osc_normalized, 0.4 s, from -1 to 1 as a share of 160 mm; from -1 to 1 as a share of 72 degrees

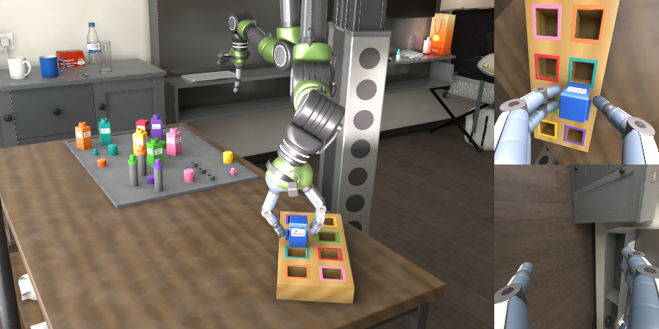R 225 -539 120, 26 -58 -77, 31 -71 63, 126, tips 0 -75 146, 12 74 147, -12 74 147. L 203 692 71, -18 5 -98, 96 -19 -19, 47, tips 0 33 145, 12 -32 147, -12 -32 147. Base. Camera 430 1627 574, -12 -92 -36, -99 12 2

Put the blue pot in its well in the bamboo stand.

[0.000, 0.000, 0.000, 0.000, 0.000, 0.000, -1.00, 0.000, 0.000, 0.000, 0.000, 0.000, 0.000, 0.000, 0.000, 0.000, -0.008, -0.001, 0.066, -0.028, -0.099, -0.007, 0.25, 0.000, 0.000, 0.000, 0.000, 0.000, 0.000, 0.000, 0.000, 0.000, 0.000, 0.000, 0.000]
